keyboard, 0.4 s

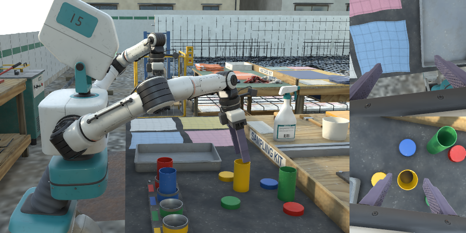R 228 430 1194, 26 97 3, 12 0 -99, 76. L -77 329 1621, 0 100 0, 12 0 -99, 128. Base. Camera 558, 0 24 97, 100 0 0

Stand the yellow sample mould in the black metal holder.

R> d3 f36 w1 i1
